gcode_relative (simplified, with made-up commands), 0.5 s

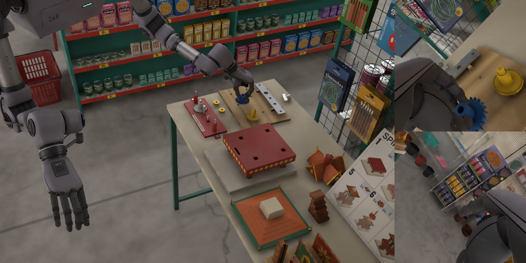R 517 -362 267, 18 -28 -94, 96 -16 23, 96, tips 15 -12 123, 26 105 124, 5 106 125, -16 106 122, -40 102 103. L 400 523 76, 1 0 -100, -65 -76 0, 12, tips 15 -33 124, 22 -61 125, 5 -58 125, -11 -40 59, -27 -38 54. Base. Camera 1129 -597 1065, -49 56 -67, 75 67 1

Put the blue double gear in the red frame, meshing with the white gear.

T2 G91 G1 X-42.8 Y-76.1 Z37.5 A-0.1 B0.3 C0.0 S0.2
T2 M100 (ring) -0.2 -1.2 -1.4
T2 M100 (little) -0.3 -1.1 -1.7
